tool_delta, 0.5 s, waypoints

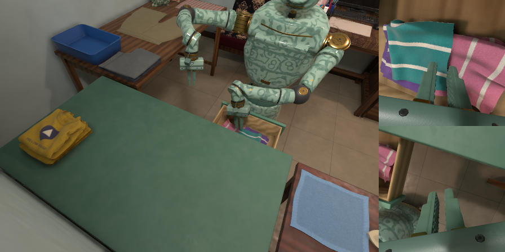R 34 651 831, 4 97 -26, -100 4 -2, 10. L 297 835 704, 19 91 -37, -82 36 45, 16. Base. Camera 1541, 3 77 64, 100 -3 0

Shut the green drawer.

R500500500 L502463439483500487500 B500500500
